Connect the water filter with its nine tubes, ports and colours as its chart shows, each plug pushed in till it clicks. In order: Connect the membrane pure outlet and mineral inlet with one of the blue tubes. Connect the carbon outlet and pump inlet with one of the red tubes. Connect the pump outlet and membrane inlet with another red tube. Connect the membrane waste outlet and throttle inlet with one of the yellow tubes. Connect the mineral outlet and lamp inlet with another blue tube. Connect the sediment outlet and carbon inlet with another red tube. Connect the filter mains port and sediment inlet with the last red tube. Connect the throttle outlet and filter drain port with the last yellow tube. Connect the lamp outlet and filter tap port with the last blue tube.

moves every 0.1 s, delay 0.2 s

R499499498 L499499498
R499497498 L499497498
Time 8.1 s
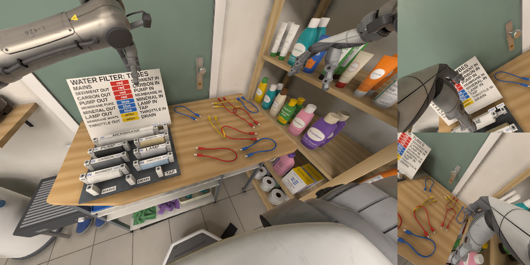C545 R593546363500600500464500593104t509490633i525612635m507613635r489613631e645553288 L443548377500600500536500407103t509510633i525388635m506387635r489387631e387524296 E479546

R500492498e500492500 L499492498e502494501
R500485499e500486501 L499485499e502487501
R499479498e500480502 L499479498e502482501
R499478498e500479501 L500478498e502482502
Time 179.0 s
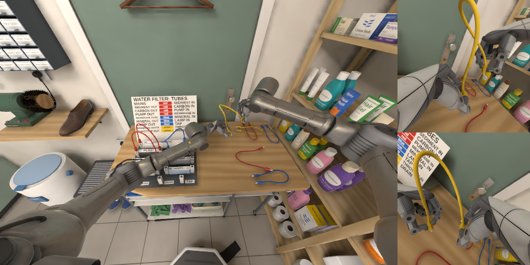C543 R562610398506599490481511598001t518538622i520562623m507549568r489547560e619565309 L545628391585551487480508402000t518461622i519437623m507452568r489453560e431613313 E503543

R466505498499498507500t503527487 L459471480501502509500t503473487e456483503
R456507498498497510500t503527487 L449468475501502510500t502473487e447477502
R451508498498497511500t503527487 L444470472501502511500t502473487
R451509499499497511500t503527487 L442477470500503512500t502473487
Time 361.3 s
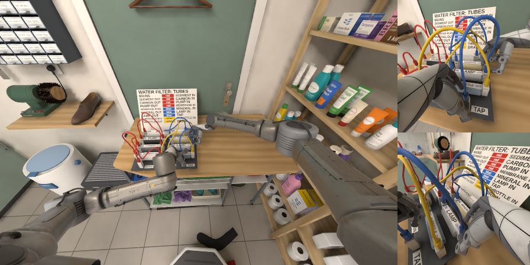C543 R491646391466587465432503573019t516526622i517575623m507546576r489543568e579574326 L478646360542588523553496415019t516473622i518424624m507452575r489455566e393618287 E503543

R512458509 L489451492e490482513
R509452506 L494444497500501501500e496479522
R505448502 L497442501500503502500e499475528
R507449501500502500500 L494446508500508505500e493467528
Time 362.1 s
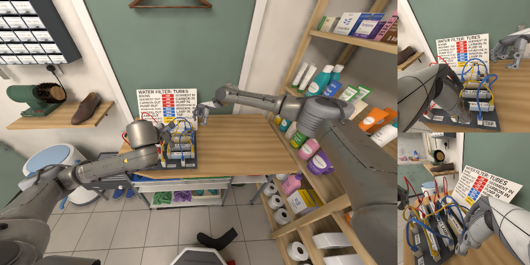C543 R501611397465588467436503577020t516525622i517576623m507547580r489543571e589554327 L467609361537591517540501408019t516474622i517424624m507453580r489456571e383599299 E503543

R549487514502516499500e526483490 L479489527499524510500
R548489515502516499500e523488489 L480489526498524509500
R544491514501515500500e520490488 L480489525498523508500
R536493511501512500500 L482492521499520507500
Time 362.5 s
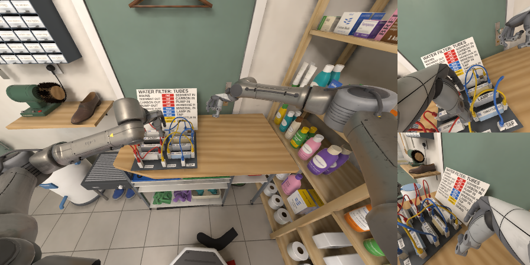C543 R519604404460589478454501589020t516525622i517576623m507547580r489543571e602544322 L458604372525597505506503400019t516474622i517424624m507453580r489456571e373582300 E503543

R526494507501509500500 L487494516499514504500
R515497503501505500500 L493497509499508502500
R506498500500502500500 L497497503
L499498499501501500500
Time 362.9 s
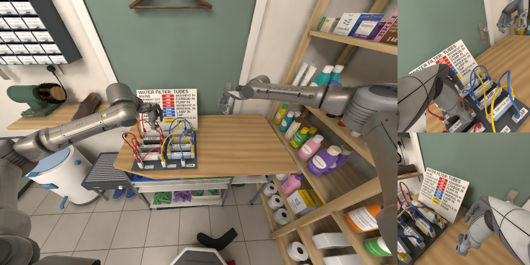C543 R533602409457589486469500595020t516525622i517576623m507547580r489543571e609541318 L451602380517598496480500402019t516474622i517424624m507453580r489456571e369571301 E503543

hold
L500499499500500500500
L501499499
R501499499
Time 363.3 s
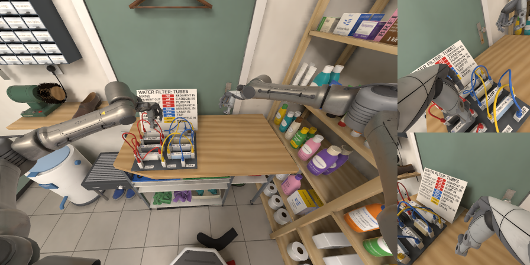C543 R534602409457589486470501595020t516525622i517576623m507547580r489543571e610541318 L451601380517599496479500402019t516474622i517424624m507453580r489456571e369570301 E503543

hold
hold
hold
hold
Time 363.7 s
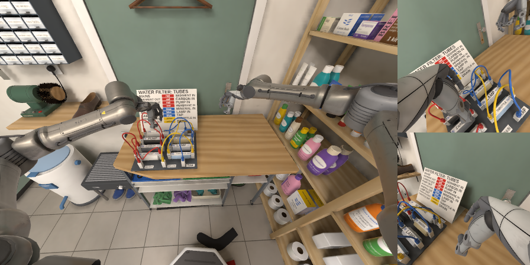C543 R534602410457589486470501595020t516525622i517576623m507547580r489543571e610541318 L451602380517599496479500402019t516474622i517424624m507453580r489456571e369570301 E503543

hold
hold
hold
hold
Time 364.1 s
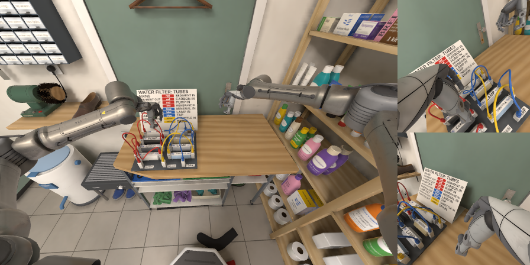C543 R534602410457589486470501595020t516525622i517576623m507547580r489543571e610541318 L451602380517599496479500402019t516474622i517424624m507453580r489456571e369570301 E503543

hold
hold
hold
hold
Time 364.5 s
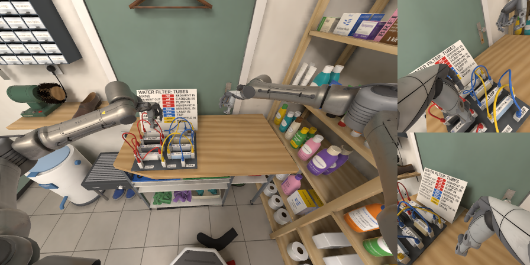C543 R534602410457589486470501595020t516525622i517576623m507547580r489543571e610541318 L451602380517599496479500402019t516474622i517424624m507453580r489456571e369570301 E503543

done
